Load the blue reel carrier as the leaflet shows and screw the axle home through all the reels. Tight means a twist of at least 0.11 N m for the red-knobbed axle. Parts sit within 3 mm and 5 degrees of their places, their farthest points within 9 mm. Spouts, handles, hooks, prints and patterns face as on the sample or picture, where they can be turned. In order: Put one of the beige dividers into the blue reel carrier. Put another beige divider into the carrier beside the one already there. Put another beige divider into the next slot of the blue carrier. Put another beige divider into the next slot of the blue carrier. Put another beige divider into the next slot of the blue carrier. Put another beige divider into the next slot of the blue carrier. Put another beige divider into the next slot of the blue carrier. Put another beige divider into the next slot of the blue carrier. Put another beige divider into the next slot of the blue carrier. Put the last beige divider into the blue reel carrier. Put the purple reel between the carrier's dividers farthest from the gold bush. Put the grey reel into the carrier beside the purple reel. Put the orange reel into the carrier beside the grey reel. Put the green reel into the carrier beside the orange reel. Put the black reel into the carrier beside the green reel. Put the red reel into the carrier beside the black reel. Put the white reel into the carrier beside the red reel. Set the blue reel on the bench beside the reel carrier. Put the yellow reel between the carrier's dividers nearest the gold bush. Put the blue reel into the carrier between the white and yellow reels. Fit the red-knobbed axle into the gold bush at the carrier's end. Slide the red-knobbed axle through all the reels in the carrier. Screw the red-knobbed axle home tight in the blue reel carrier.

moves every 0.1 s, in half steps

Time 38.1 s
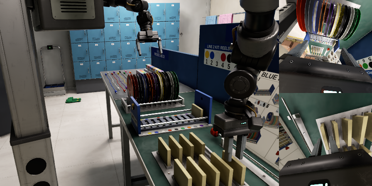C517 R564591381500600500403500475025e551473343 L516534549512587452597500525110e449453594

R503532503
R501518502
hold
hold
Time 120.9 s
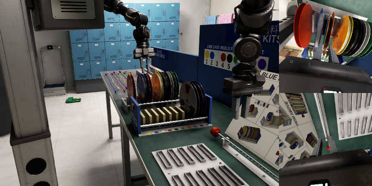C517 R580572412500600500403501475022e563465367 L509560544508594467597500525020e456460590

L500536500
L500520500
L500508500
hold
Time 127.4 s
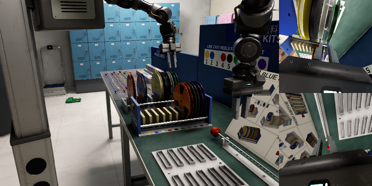C517 R580572412500600500403500475022e563465367 L546553545508594467597500525020e483457569

L498518562e497512503
L499510530
L500502506
hold
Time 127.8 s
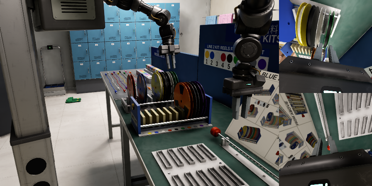C517 R580572412500600500403500475022e563465367 L545555553508594467597500525020e483459569

hold
L500500500
hold
L500514500
L499534498
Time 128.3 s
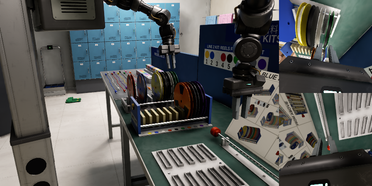C517 R580572412500600500403500475022e563465367 L545556553508594467597500525020e483459569

L499548498
L500544500
L501530502
L500514500
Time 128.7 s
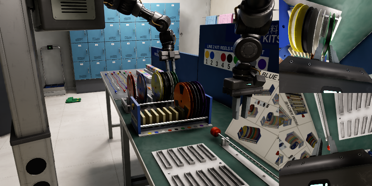C517 R580572412500600500403500475022e563465367 L545564553508594467597500525020e484465566

hold
hold
L498500501499498498496
L500500500
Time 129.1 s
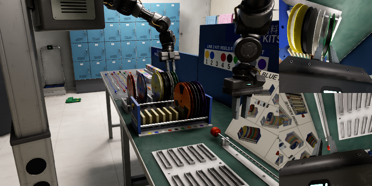C517 R580572412500600500403500475022e563465367 L545565553509594467597500525020e484466566

L498500501500500500500
L500500500500500500496
L500500500500500500496
L500500500500500500496
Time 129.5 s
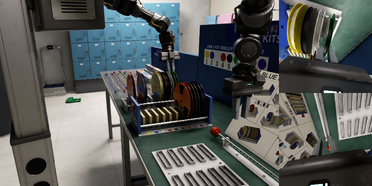C517 R580572412500600500403500475022e563465367 L545565553509594467597500526014e484466567

hold
L499500498500500500496
L500480494
L504446483
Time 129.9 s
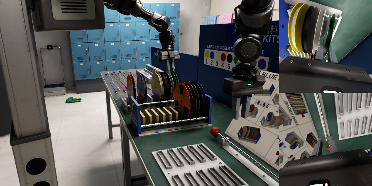C517 R580572412500600500403500475022e563465367 L545563552509594467597500525014e483465567

L507410475
L508390467
L505384464
L507384462e496418501
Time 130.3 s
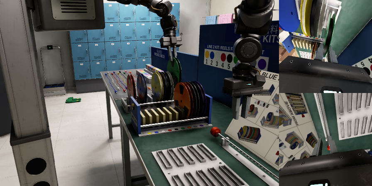C517 R580572412500600500403500475022e563465367 L547541546509594467597500526014e482452570

L507384465
L507386462
L498396449
L488414428
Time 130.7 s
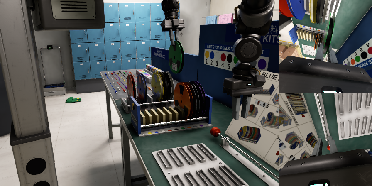C517 R580572412500600500403500475022e563465367 L548520537509594467597500526014e481437569

L475440410
L465468395e498478494
L458490391e505492490
L456500388e513498484
